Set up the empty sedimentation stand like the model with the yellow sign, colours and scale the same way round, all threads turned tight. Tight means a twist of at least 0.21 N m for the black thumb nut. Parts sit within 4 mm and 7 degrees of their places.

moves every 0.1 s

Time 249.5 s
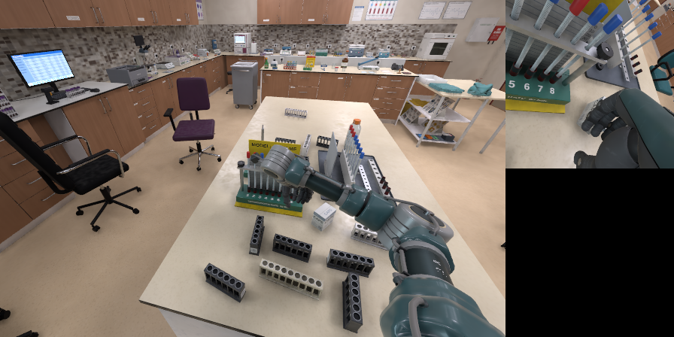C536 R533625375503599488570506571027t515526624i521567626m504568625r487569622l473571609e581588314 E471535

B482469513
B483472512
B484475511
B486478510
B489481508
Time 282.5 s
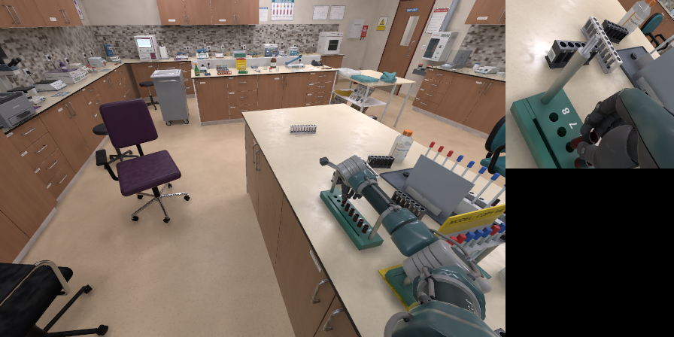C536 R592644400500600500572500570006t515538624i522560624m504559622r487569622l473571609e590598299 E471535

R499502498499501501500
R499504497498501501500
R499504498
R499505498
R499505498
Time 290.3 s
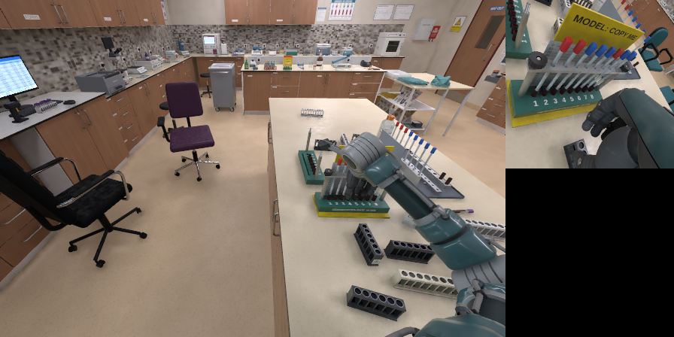C536 R578611371499600499572502569027t515526625i521568625m504568625r487568622l472570609e603591288 E471535

B466455513
B464454514
B464453514
B463452514
B463451514
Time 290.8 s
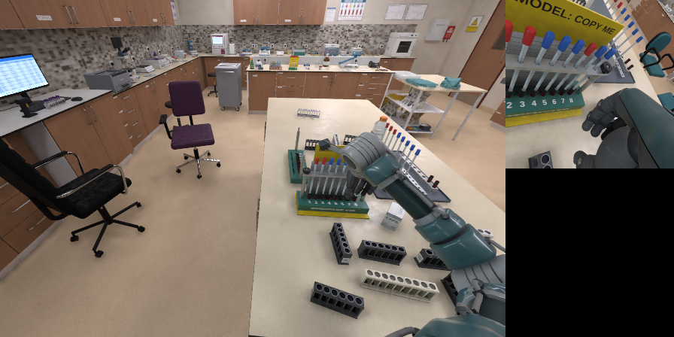C536 R578611371499600499572502569027t515526625i521568625m504568625r487568622l472570609e603591288 E471535

B462450515
B462450515
B462450515
B463451515
B463451515
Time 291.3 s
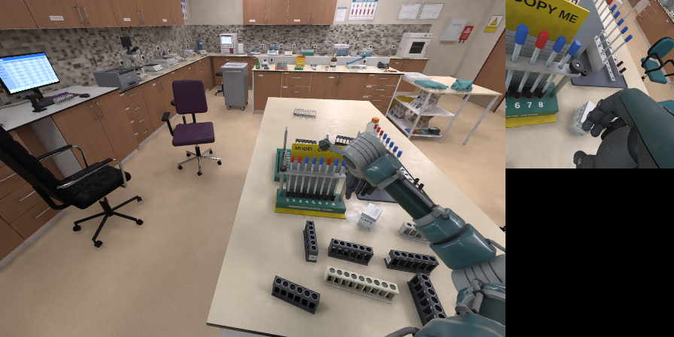C536 R578611371499600499572502569027t515526625i521568625m504568625r487568622l472570609e603591288 E471535

B463452514
B464453514
B465454513
B466455513
B467457513
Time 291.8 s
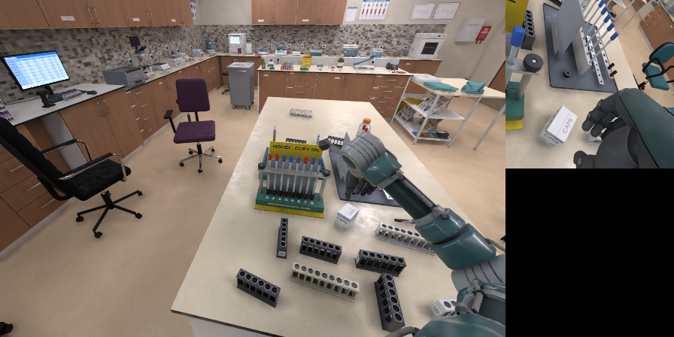C536 R578611371499600499572502569027t515526625i521568625m504568625r487568622l472570609e603591288 E471535

B468458513
B469460512
B471462511
B473465510
B475467510
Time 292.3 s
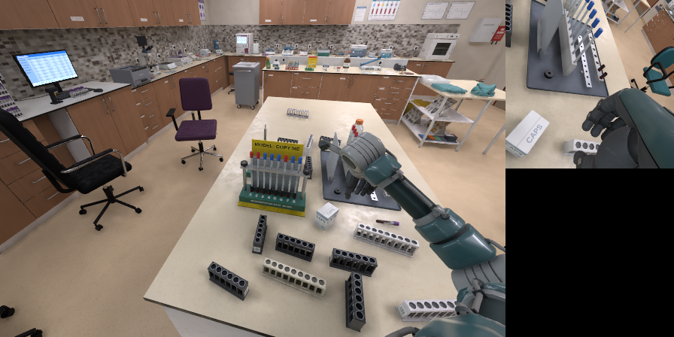C536 R578611371499600499572502569027t515526625i521568625m504568625r487568622l472570609e602591288 E471535

B476470509
B478473508
B481475507
B483478507
B485481506
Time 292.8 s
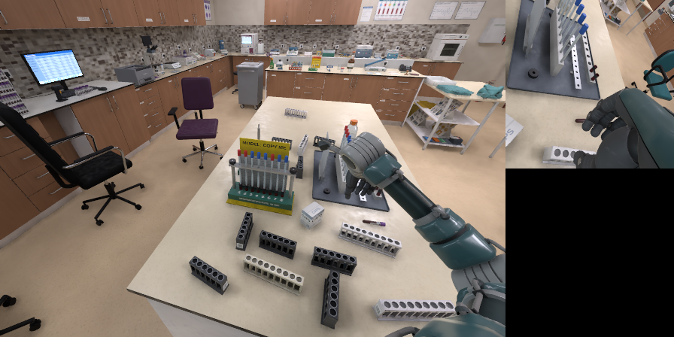C536 R578611371499600499572502569027t515526625i521568625m504568625r487568622l472570609e602591288 E471535

B488484505
B491487504
B493491503
B495494502
B497497501
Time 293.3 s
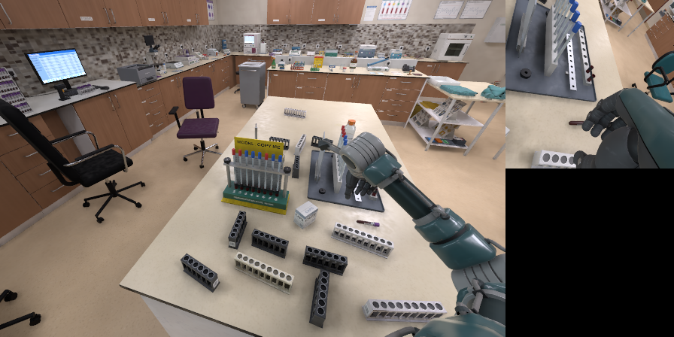C536 R577611371499600499572502569027t515526625i521568625m504568625r487568622l472570609e602591288 E471535

B498498500
B495497501
B490493503
B484490505
B479486506
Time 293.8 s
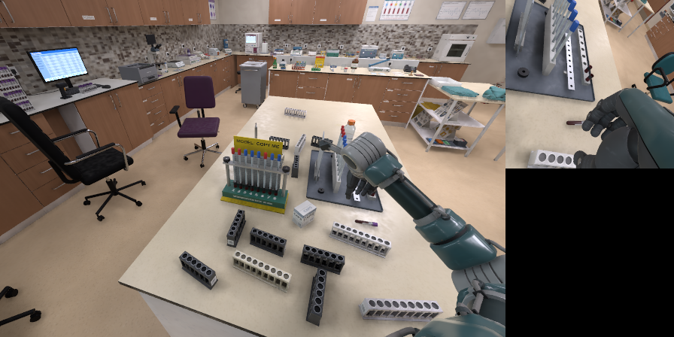C536 R579611370499600498572502569027t515526625i521568625m504568625r487568622l472570609e604591287 E471535

B474483507
B469480508
B465478510
B462475511
B458473512
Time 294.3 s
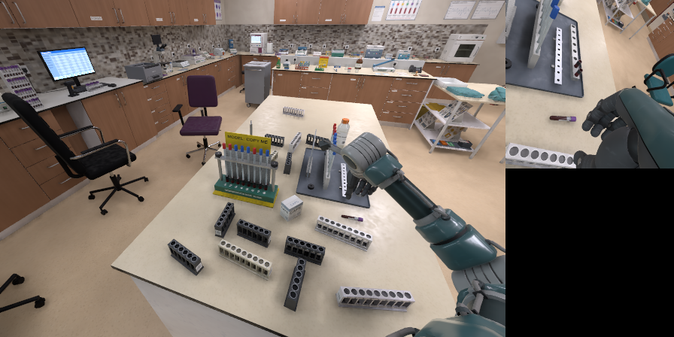C536 R578611370499600499572502569027t515526625i521568625m504568625r487568622l472570609e603591288 E471535

B454470513
B451468514
B448466515
B446464516
B443462517
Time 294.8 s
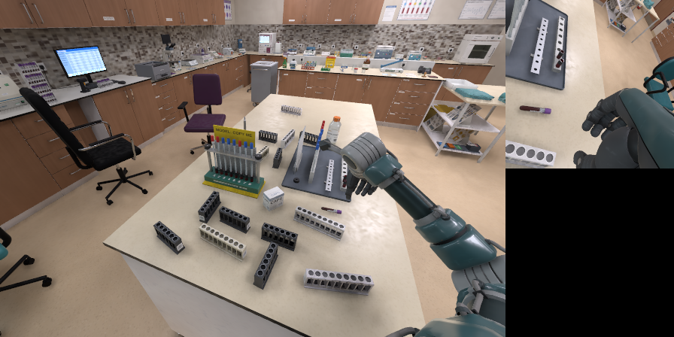C536 R578611371499600499572502569027t515526625i521568625m504568625r487568622l472570609e603591288 E471535

B441461517
B439460517
B439459517
B438459518
B438459518
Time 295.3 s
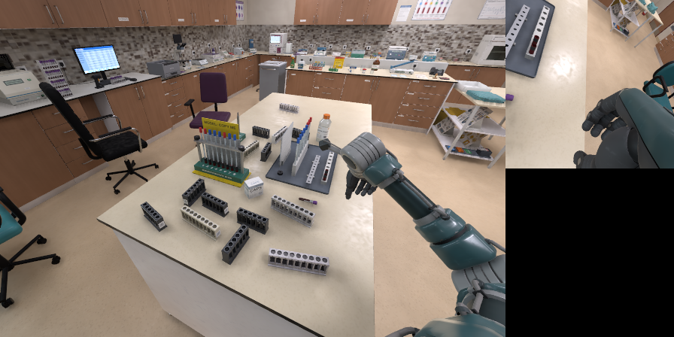C536 R578611371499600499572502569027t515526625i521568625m504568625r487568622l472570609e603591288 E471535

B437459518
B438459518
B439459518
B440460517
B441461517
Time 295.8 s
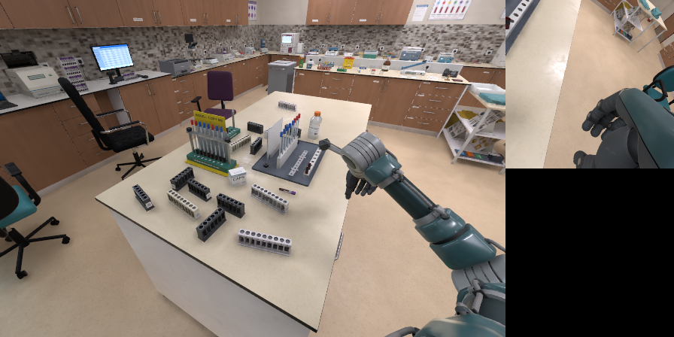C536 R578611371499600499572502569027t515526625i521568625m504568625r487568622l472570609e603591288 E471535

B444463516
B446465516
B449467515
B452468514
B456470513
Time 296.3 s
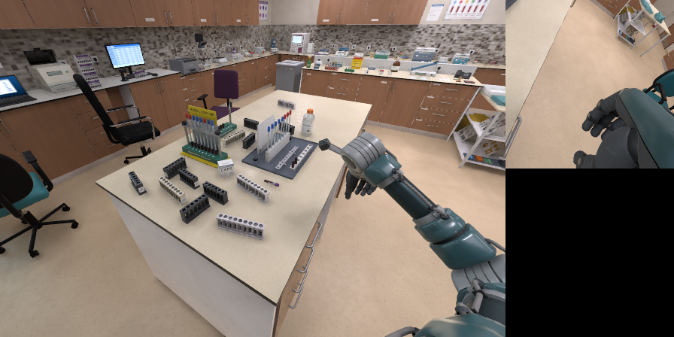C536 R578611371499600499572502569027t515526625i521568625m504568625r487568622l472570609e603591288 E471535

B459473512
B463476511
B467479509
B471482508
B476485507
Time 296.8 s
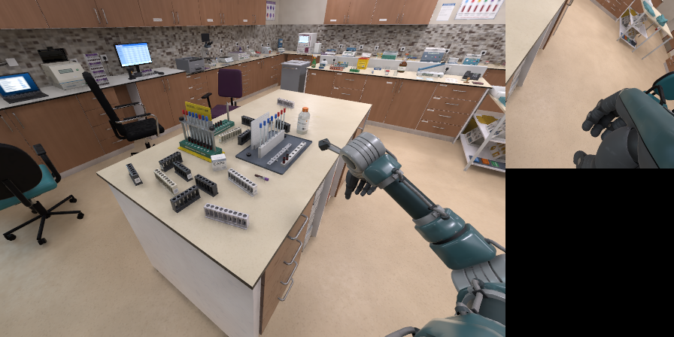C536 R577611371499600499572502569027t515526625i521568625m504568625r487568622l472570609e602591288 E471535

B481488505
B486491504
B491494503
B496497502
B499497500
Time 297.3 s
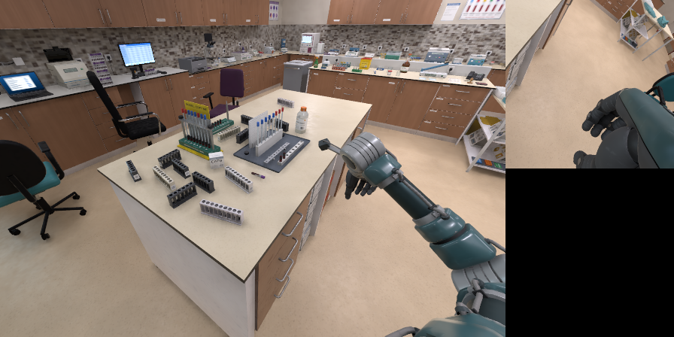C536 R577611371499600499572502569027t515526625i521568625m504568625r487568622l472570609e602591288 E471535

B502494501
B504489503
B505484504
B506479505
B508475506
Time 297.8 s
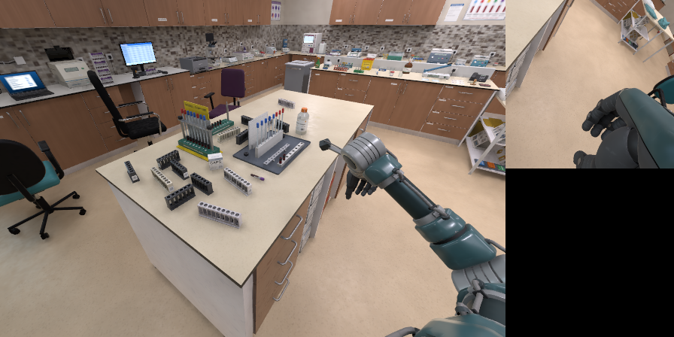C536 R578611371499600499572502569027t515526625i521568625m504568625r487568622l472570609e603591288 E471535

B510471508
B511467509
B512463509
B512461510
B513458511
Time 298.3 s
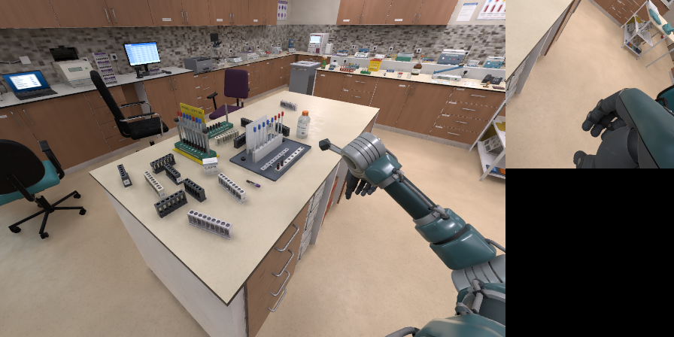C536 R578611371499600499572502569027t515526625i521568625m504568625r487568622l472570609e603591288 E471535

B514456511
B515455511
B516454512
B516453512
B515453512
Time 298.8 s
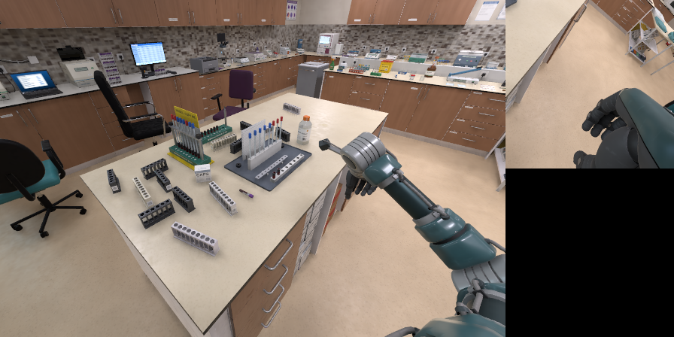C536 R578611371499600499572502569027t515526625i521568625m504568625r487568622l472570609e603591288 E471535

B515454512
B515455512
B514457511
B513459510
B513461509
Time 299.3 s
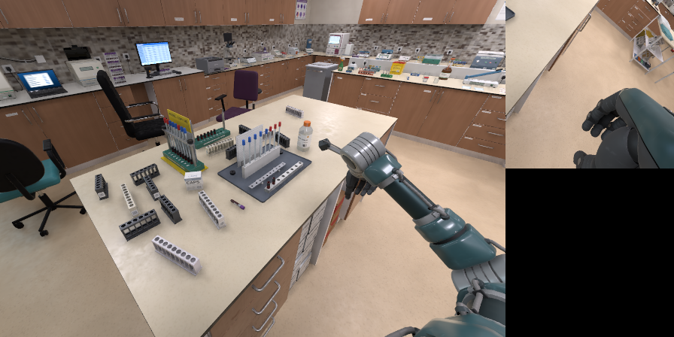C536 R578611370499600498572502569027t515526625i521568625m504568625r487568622l472570609e603591288 E471535

B512464509
B510468508
B509472507
B508476506
B507481505
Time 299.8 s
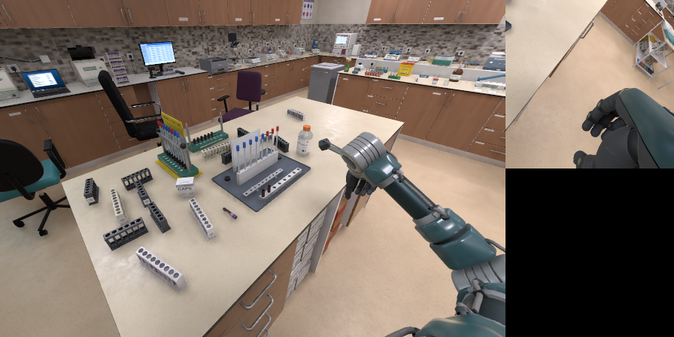C536 R578611370499600499572502569027t515526625i521568625m504568625r487568622l472570609e602591288 E471535

B505485504
B503490503
B501495502
hold
hold
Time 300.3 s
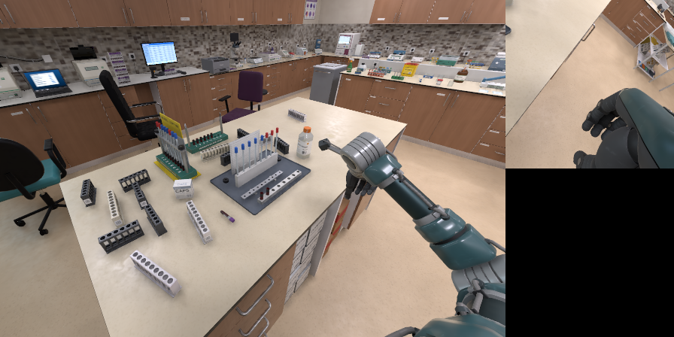C536 R578611370499600499572502569027t515526625i521568625m504568625r487568622l472570609e603591288 E471535

hold
hold
R499500501500499500500
R489500507501496501500
R478500514501492502500
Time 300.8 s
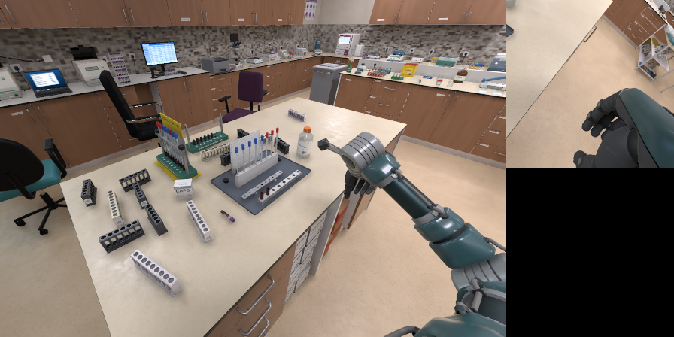C536 R576611372499600499570502571027t515526625i521568625m504568625r487568622l472570609e602590289 E471535

R469506522502489503500
R465513527502487503500
R463517529502486504500
R463519529502486504500
R463520528502486504500
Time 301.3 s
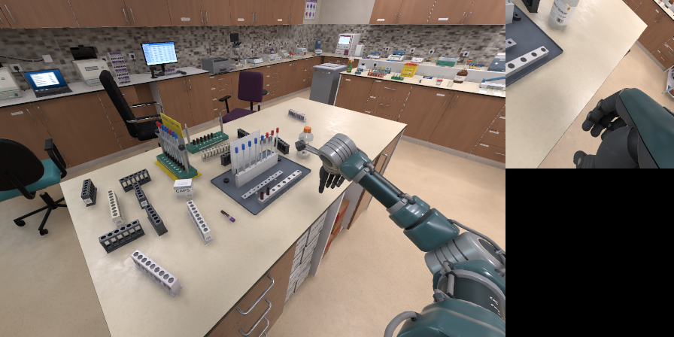C536 R558618386493600500552504585027t515526625i521568625m504568625r487568622l472570609e596591299 E471535

R463520527503485504500
R463520528503485504500
R463521528503486504500
R462521528503486504500
R463522527502486504500
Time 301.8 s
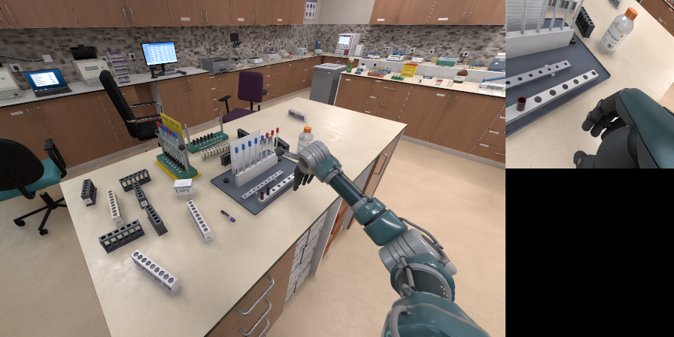C536 R539629402486599501527503596027t515526625i521568625m504568625r487568622l472570609e581600308 E471535

R463522527502486504500
R464522527503486504500
R466522525503487503500
R470521521502489503500
R477519515502492503500
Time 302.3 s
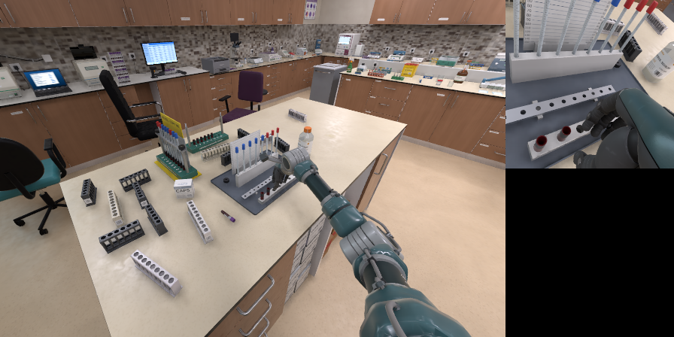C536 R521640416481598499503502600027t515526625i521568625m504568625r487568622l472570609e563603316 E471535

R485516509502495502500
R493509503
R498503499
hold
hold
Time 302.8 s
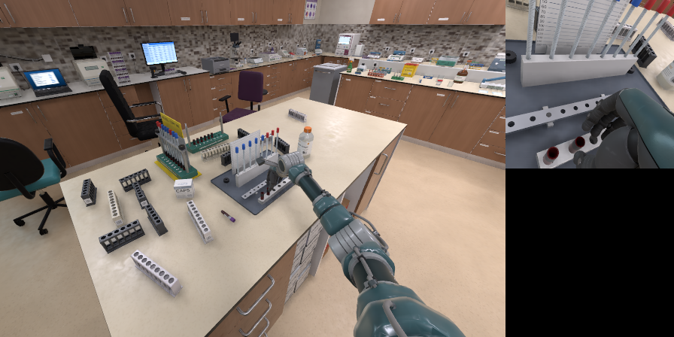C536 R517645419479598500499500600027t515526625i521568625m504568625r487568622l472570609e559604317 E471535

R499499498
hold
hold
R499499497
hold
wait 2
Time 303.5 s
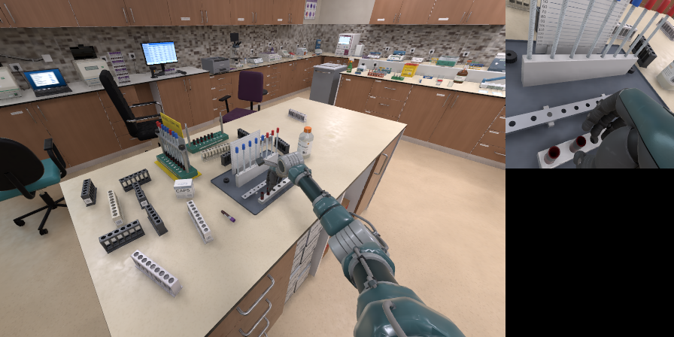C536 R517645419479598500499500600027t515526625i521568625m504568625r487568622l472570609e559604317 E471535

R498508499500499500500
R496516500
R496518499
R498514499
R499508498
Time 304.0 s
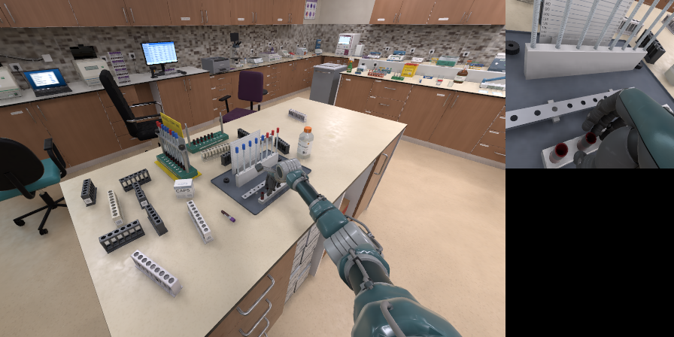C536 R516652420479598499498500600027t515526625i521568625m504568625r487568622l472570609e557606317 E471535

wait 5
R501498498
hold
hold
hold
Rt500507500i500497500m500497500
